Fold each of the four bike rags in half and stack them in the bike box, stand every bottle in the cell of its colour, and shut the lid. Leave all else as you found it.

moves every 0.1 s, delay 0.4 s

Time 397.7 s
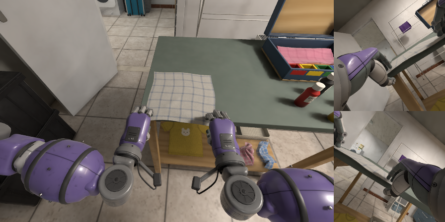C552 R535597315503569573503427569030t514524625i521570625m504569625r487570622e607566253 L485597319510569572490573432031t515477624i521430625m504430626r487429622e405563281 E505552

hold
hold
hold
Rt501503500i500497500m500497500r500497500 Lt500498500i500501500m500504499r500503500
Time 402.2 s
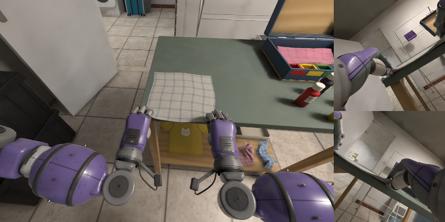C552 R535594316503557582503418557000t515548623i521562625m504562625r488557621e605567253 L485594321512558581492582443000t515452624i521440626m504441625r488442621e406565280 E505552

R501481514494500500500 L502481514495500501500
R501479516493500500500 L502479517493500501500
R502477519493500500500e504480514 L502477519492500501500r500501500
R502477520492500500500 L501477519492500501500
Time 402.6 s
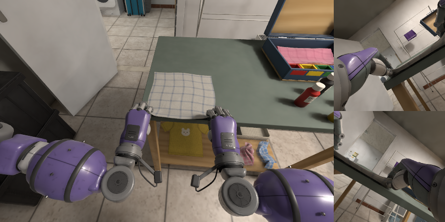C552 R535591318503559581502419559000t515548623i521562625m504562625r488557621e606566253 L485591323512559580492581441000t515451624i521440626m504441625r488443621e406563282 E505552

R502477520492500500500 L501477520492500501500
R501479518492500500500 L502479518492500501500r500501500e499478510
R501483515493500500500 L502482515493500501500
R501487512495500500500 L501487512495500501500
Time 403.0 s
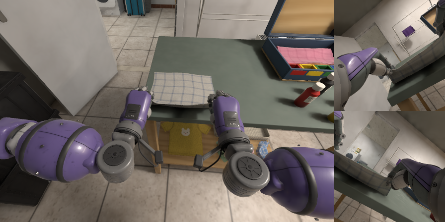C552 R535582325503567574503426567000t515548623i521562625m504562625r488556621e607560258 L486582330510567573491574433000t515451624i521440626m504441625r488444621e404556285 E505552

R501490508496500500500 L500490509497500501500r500501500
R500495504 L500495504498500500500
hold
Lr500501500
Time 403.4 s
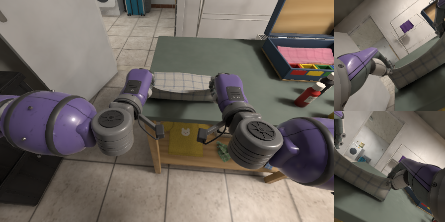C552 R536574332503575566503434575000t515548623i521562625m504562625r488556621e608553263 L487574337509575565490566426000t515451624i521440626m504441625r488445621e404547289 E505552

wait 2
R501493502498500501500 L500493503498500500500r500501500
R501484505495500501500 L501484506496500501500
R501475509493500500500e500479510 L501475509493500501500e501478506
R501469511491500500500e499474513 L501469511491500501500r500501500e501472507
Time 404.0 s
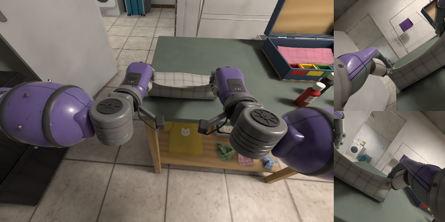C552 R536572334503577564503436577000t515548623i521562625m504562625r488556621e608550264 L487572339509577563489564424000t515451624i521440626m504441625r488446621e404545289 E505552

R501464513490500500500e497472514 L501463513490500501500e502470507
R501461514489500500500e496471514 L501461513489500502500e505471508
R501459513489500500500e494471514 L501460513489500502500r500501499e506470507
R501459512489500501500e492472513 L501459512490500501500e508471507
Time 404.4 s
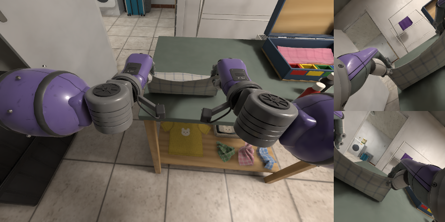C552 R536567336502580559503441580000t515548623i521562625m504562625r488556621e608546267 L487566341508580559489559420000t515451624i521440626m504441625r488447621e404540291 E505552

R501461510490500501500e492474512 L501460510491500501500e508473504
R501459508491500500500e491473511 L501459508491500501500
R500460506493500500500 L500460506492500501500r500499500
R500458504493500500500 L500458504493500501500
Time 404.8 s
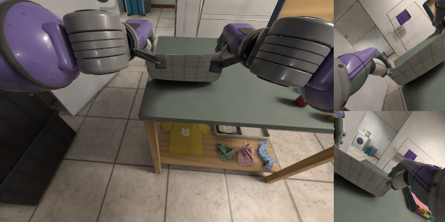C552 R537550341502589546503454589000t515548623i521562625m504562625r488556621e606533273 L487550346506589545487546412000t515451624i521440626m504441625r488448621e406527294 E505552

R500460502494500500500 L500460502494500501500
R500460502494500500500 L501460502494500501500
R501464502495500500500 L501464502494500501500
R501468503495500500500e489477504 L500468502495500501500e511479500
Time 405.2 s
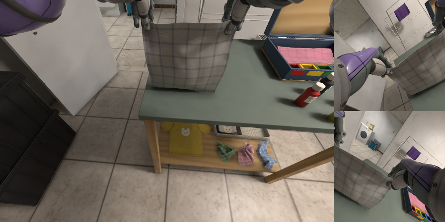C552 R537533344501594534503466594000t515548623i521562625m504562625r488556621e602522278 L487533349505594533487534407000t515451624i521440626m504441625r488448620e410516296 E505552

R500476502496500500500 L500476502497500500500e508483499
R499483501 L500483501498500500500
R500492500 L500492501
R500497500500500500500
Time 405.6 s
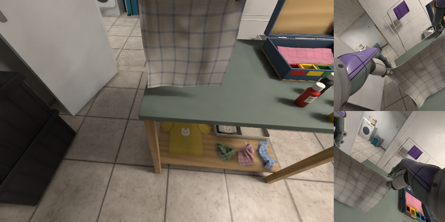C552 R537516345501597525503475597000t515548623i521562625m504562625r488556621e596512281 L488516350503597524486524404000t515451624i521440626m504441625r488448620e415507297 E505552

L500500500
hold
hold
hold
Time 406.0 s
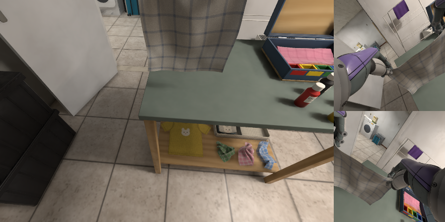C552 R537509345501598521503479598000t515548623i521562625m504562625r488556621e594507282 L488509350503598520486521403000t515451624i521440626m504441625r488448620e418502297 E505552

hold
hold
hold
hold
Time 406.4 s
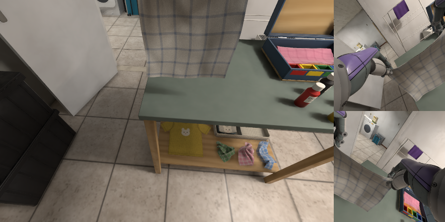C552 R537509345501598521503479598000t515548623i521562625m504562625r488556621e593507282 L488509350503598521486521403000t515451624i521440626m504441625r488448620e418502297 E505552

hold
hold
hold
hold
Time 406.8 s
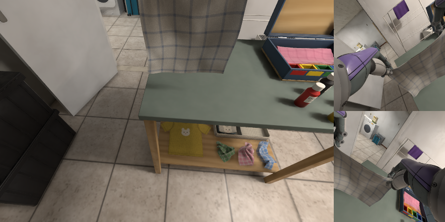C552 R537509345501598521503479598000t515548623i521562625m504562625r488556621e593507282 L488509350503598521486521403000t515451624i521440626m504441625r488448620e418502297 E505552

B500499500
B501497500
R501500500 B502495500
B503493500
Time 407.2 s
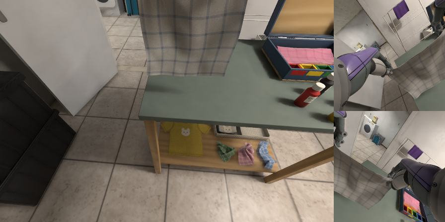C552 R537509345501598521503479598000t515548623i521562625m504562625r488556621e593507282 L488509350503598521486521403000t515451624i521440626m504441625r488448620e418502297 E505552

B504490500
B504488500
B505485500
B506483500
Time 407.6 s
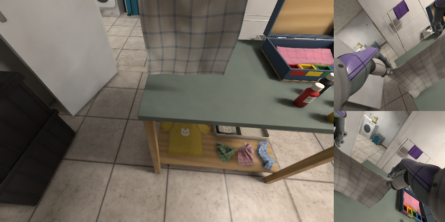C552 R537509345501598521503479598000t515548623i521562625m504562625r488556621e594507282 L488509350503598521486521403000t515451624i521440626m504441625r488448620e418502297 E505552

B507481500
B508479499
B508477499
B509475500
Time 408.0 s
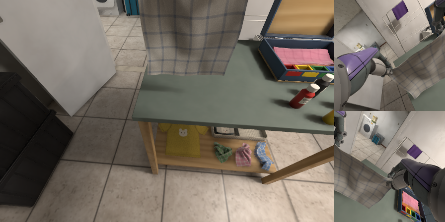C552 R537509345501598521503479598000t515548623i521562625m504562625r488556621e594507282 L488509350503598521486521403000t515451624i521440626m504441625r488448620e418502297 E505552

B510473500
B510471500
B511470500
B512468500
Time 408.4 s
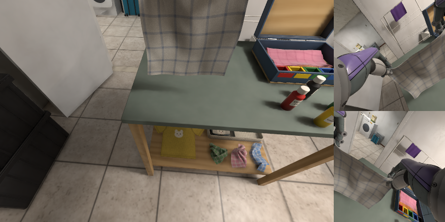C552 R537509345501598521503479598000t515548623i521562625m504562625r488556621e594507282 L488509350503598521486521403000t515451624i521440626m504441625r488448620e418502297 E505552

B512467499
B512466499
B513464500
B513463500
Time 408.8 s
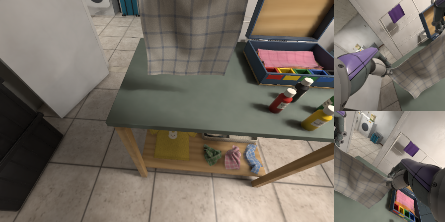C552 R537509345501598521503479598000t515548623i521562625m504562625r488556621e594507282 L488509350503598521486521403000t515451624i521440626m504441625r488448620e418502297 E505552

B514462500
B514461499
B514461499
B514461499
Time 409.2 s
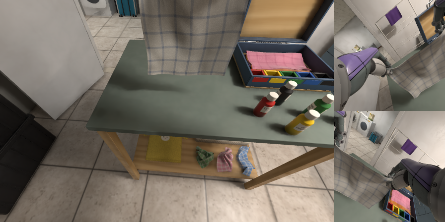C552 R537509345501598521503479598000t515548623i521562625m504562625r488556621e593507282 L488509350503598521486521403000t515451624i521440626m504441625r488448620e418502297 E505552

B515460500
B515459500
B515460500
B514460499
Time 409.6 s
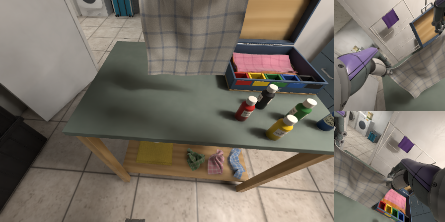C552 R537509345501598521503479598000t515548623i521562625m504562625r488556621e593507282 L488509350503598521486521403000t515451624i521440626m504441625r488448620e418502297 E505552

B514460499
B514460500
B514461500
B514461500
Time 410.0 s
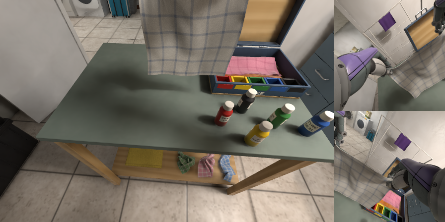C552 R537509345501598521503479598000t515548623i521562625m504562625r488556621e593507282 L488509350503598521486521403000t515451624i521440626m504441625r488448620e418502297 E505552

B514461499
B514462499
B514464500
B513465500
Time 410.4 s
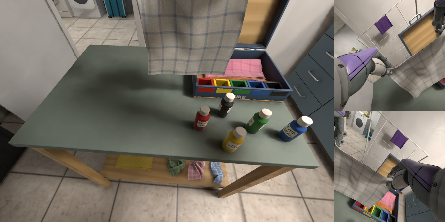C552 R537509345501598521503479598000t515548623i521562625m504562625r488556621e593507282 L488509350503598521486521403000t515451624i521440626m504441625r488448620e418502297 E505552

B512466500
B511468500
B511469500
B511470499
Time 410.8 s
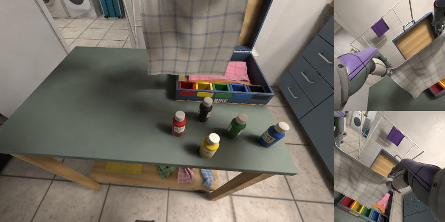C552 R537509345501598521503479598000t515548623i521562625m504562625r488556621e593507282 L488509350503598521486521403000t515451624i521440626m504441625r488448620e418502297 E505552

B510472499
B510474500
B509476500
B508478500
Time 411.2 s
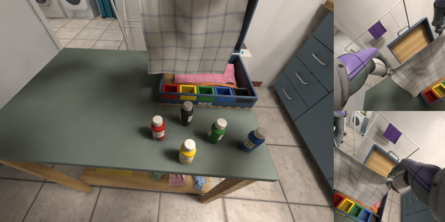C552 R537509345501598521503479598000t515548623i521562625m504562625r488556621e594507282 L488509350503598521486521403000t515451624i521440626m504441625r488448620e418502297 E505552

B507480500
B506482500
B506484499
B505486500
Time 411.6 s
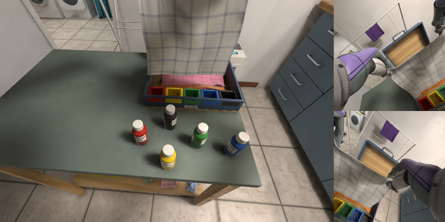C552 R537509345501598521503479598000t515548623i521562625m504562625r488556621e593507282 L488509350503598521486521403000t515451624i521440626m504441625r488448620e418502297 E505552

B504489500
B503491500
B503493500
hold
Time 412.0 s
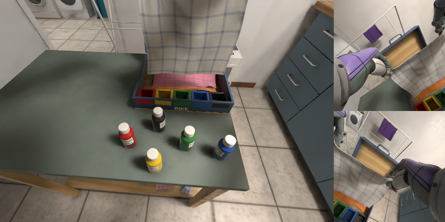C552 R537509345501598521503479598000t515548623i521562625m504562625r488556621e593507282 L488509350503598521486521403000t515451624i521440626m504441625r488448620e418502297 E505552

B501498500
hold
hold
hold
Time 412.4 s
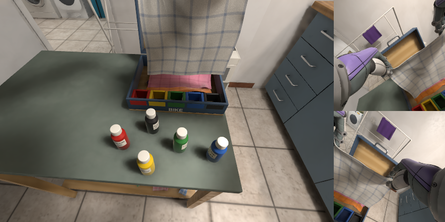C552 R537509345501598521503479598000t515548623i521562625m504562625r488556621e593507282 L488509350503598521486521403000t515451624i521440626m504441625r488448620e418502297 E505552

hold
hold
hold
hold
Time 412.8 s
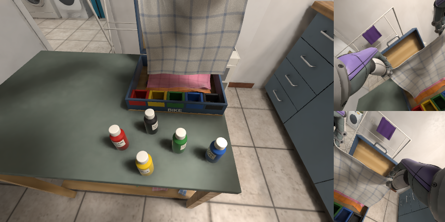C552 R537509345501598521503479598000t515548623i521562625m504562625r488556621e593507282 L488509350503598521486521403000t515451624i521440626m504441625r488448620e418502297 E505552

hold
hold
hold
hold
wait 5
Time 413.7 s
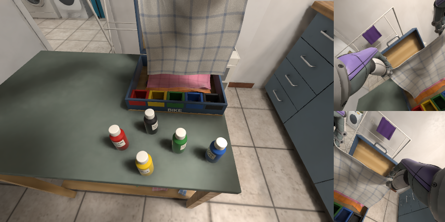C552 R537509345501598521503479598000t515548623i521562625m504562625r488556621e593507282 L488509350503598521486521403000t515451624i521440626m504441625r488448620e418502297 E505552

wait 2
R499504500 L499504500
R498509500 L498509501
R497515501 L497514502
R497519501 L497518503500499500500
R496522501 L496520503
R496522501500499500500 L496521502
R497523501 L497522502
R498523501 L499523502
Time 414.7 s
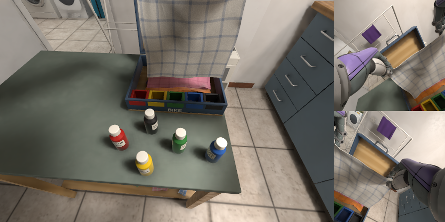C552 R537512346501598521503479598000t515548623i521562625m504562625r488556621e594509282 L487512350503598521486521403000t515451624i521440626m504441625r488448620e417504297 E505552

R499523501 L500522503
R500522503 L499521504e496507499
R500521508e503510499 L500520508
R501518513e501507500 L501517513
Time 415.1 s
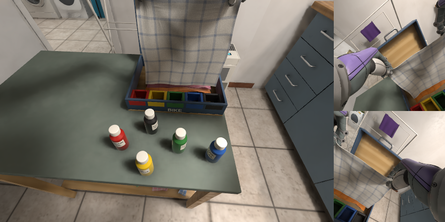C552 R535522346501598521502479598000t515548623i521562625m504562625r488556621e595514283 L485521351503598521487521403000t515451624i521440626m504441625r488448620e414509297 E505552

R502517517 L502516517
R501515518 L502514518
R501514519 L501514519
R501513519500500501500 L501513519
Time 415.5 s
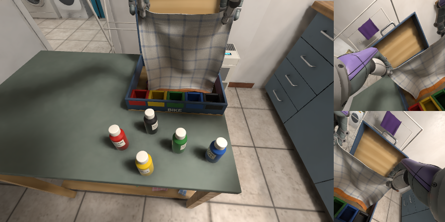C552 R535531348501598521502479598000t515548623i521562625m504562625r488556621e596519282 L485530354503598521487521403000t515451624i521440626m504441625r488448620e412513297 E505552

R502513519 L501513518
R502514519 L502513518
R501512517 L502512517
R501510515 L501510514
